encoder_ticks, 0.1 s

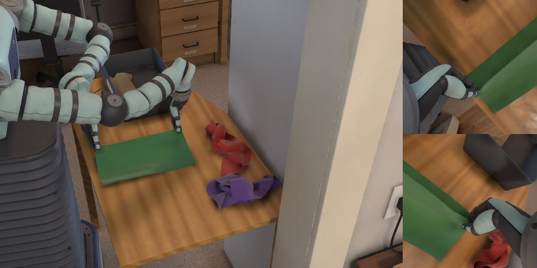R joints 75 14 -55 48 100 -110 -14, 554 -63 859, -1 -60 -80, -7 80 -59, 0, tips 13 34 104, 17 45 104, 4 42 105. L joints 72 20 -84 119 77 -92 -112, 297 -101 860, 25 -78 -57, 14 -56 82, 0, tips 12 -34 105, 18 -39 105, 6 -39 105. Torso joints 254. Base. Camera 367 -1332 1877, 16 76 -63, 98 -20 0
2905,2206,1426,2598,3182,798,1894,0,13,34,104,17,45,104,4,42,105,2864,2278,1089,3402,2929,1004,773,0,12,-34,105,18,-39,105,6,-39,105,254,0,0,2048

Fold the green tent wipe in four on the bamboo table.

2912,2171,1408,2550,3152,812,1885,0,15,52,95,16,35,100,4,36,101,2846,2287,1076,3400,2904,1016,761,0,15,-57,95,15,-25,97,4,-32,102,254,0,0,2048
